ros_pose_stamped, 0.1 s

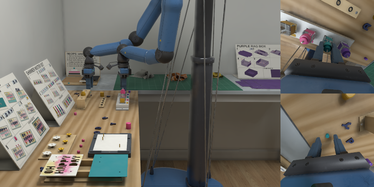R 564 -262 46, 0 0 -100, 17 99 0, 40. L 333 -45 87, 0 0 -100, 20 -98 0, 26. Base. Camera 250 1958 536, -1 -97 -23, -100 1 1
right_pose: {position: {x: 0.5642, y: -0.2619, z: 0.0460}, orientation: {x: 0.083, y: 0.997, z: 0.000, w: 0.002}}
right_gripper: {position: 0.0402}
left_pose: {position: {x: 0.3332, y: -0.0449, z: 0.0867}, orientation: {x: -0.995, y: -0.100, z: 0.000, w: 0.002}}
left_gripper: {position: 0.0262}
base: {forward: 0.0000, left: 0.0000, turn_left: 0.000}

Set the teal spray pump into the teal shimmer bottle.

right_pose: {position: {x: 0.5645, y: -0.2620, z: 0.0458}, orientation: {x: 0.083, y: 0.997, z: 0.000, w: 0.002}}
left_pose: {position: {x: 0.3334, y: -0.0451, z: 0.0856}, orientation: {x: -0.988, y: 0.157, z: 0.000, w: 0.002}}
left_gripper: {position: 0.0202}
base: {forward: 0.0000, left: -0.0001, turn_left: 0.000}
